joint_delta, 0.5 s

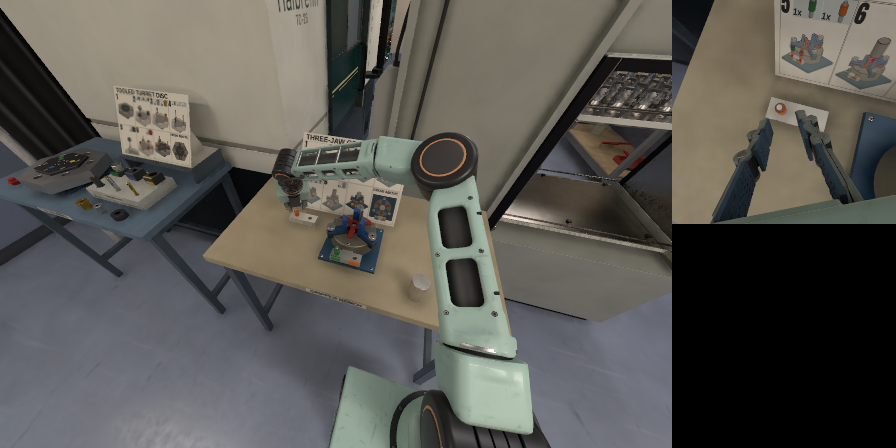R joints -10 62 65 85 95 -56 65, 536 478 108, 42 23 -88, 49 -87 1, 36. Torso joints 373. Base. Head 17 47. Camera -3 160 660, 65 20 -73, 30 -95 0

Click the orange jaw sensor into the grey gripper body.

R495508492498485513509500 B500500500
